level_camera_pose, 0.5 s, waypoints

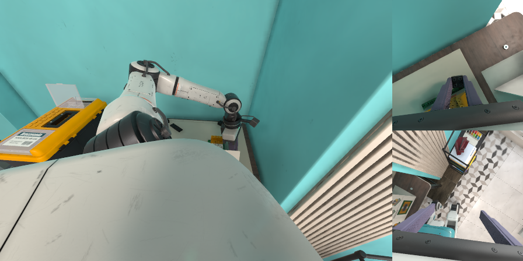R 303 188 -145, 0 100 0, 29 0 -96, 128. L 174 510 438, 19 98 -9, -42 0 -91, 30. Base. Head 73 40. Camera 607, 0 64 77, 100 0 0
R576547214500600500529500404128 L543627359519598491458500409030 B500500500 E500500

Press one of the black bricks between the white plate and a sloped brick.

L538622364520598503517499401020
